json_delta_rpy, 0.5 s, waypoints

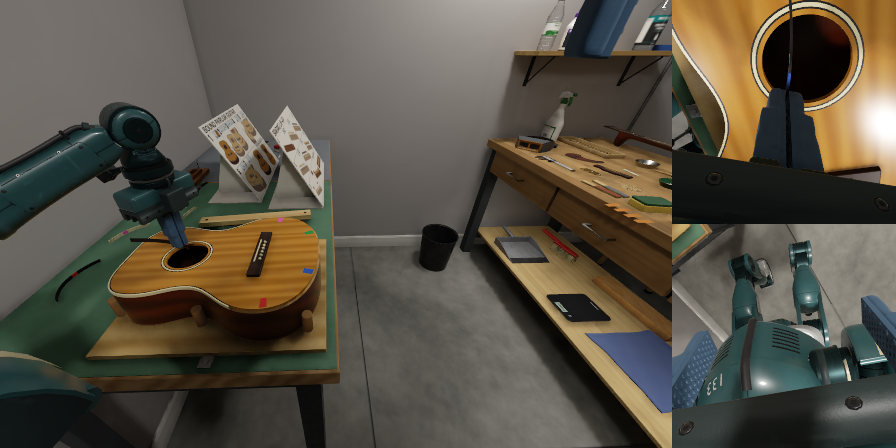R 272 -94 467, 0 0 -100, 0 -100 0, 110. L 396 436 157, 0 0 -100, 100 -6 0, 1. Base. Camera 113 27 457, 79 26 -56, 31 -95 0

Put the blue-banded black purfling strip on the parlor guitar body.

{"right": {"position": {"x": 0.3, "y": 0.0, "z": 0.0}}, "left": {"position": {"x": 16.6, "y": -138.3, "z": -1.8}, "rotation": {"roll": -0.6, "pitch": -0.3, "yaw": -44.6}, "grip": 0.00}, "base": {"forward": 0.0, "left": 0.1, "turn_left": 0.0}}
